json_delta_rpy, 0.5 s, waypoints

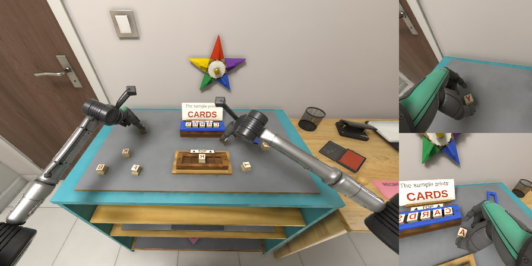R 576 -86 61, 25 40 -88, 84 -55 -1, 27, tips 15 18 125, 15 76 126, 6 44 75, -10 40 66, -22 39 60. L 634 266 61, 28 -37 -88, -80 -60 0, 28, tips 15 -17 125, 15 -77 126, 7 -44 74, -10 -40 66, -21 -39 60. Base. Head 1 36. Camera 145 2 473, 73 2 -69, 2 -100 0

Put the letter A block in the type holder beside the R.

{"right": {"position": {"x": -0.9, "y": 0.4, "z": -15.2}, "rotation": {"roll": 0.0, "pitch": 0.0, "yaw": 0.3}, "grip": 0.18, "thumb": {"thumb_x": 0.1, "thumb_y": 8.3, "thumb_z": 0.0}, "index": {"index_x": 0.0, "index_y": -8.0, "index_z": 0.0}, "middle": {"middle_x": 0.0, "middle_y": -0.2, "middle_z": 0.1}, "ring": {"ring_x": 0.0, "ring_y": 0.0, "ring_z": 0.1}, "little": {"little_x": 0.2, "little_y": 0.0, "little_z": 0.0}}, "left": {"position": {"x": -0.3, "y": 0.2, "z": 0.4}, "rotation": {"roll": 0.0, "pitch": 0.0, "yaw": 0.2}, "thumb": {"thumb_x": 0.1, "thumb_y": 0.0, "thumb_z": 0.0}, "index": {"index_x": 0.0, "index_y": -0.2, "index_z": 0.0}, "middle": {"middle_x": 0.0, "middle_y": 0.0, "middle_z": 0.1}, "ring": {"ring_x": -0.1, "ring_y": -0.5, "ring_z": -0.6}, "little": {"little_x": 0.5, "little_y": -0.2, "little_z": -0.3}}, "head": {"pan": -0.1, "tilt": -0.2}}
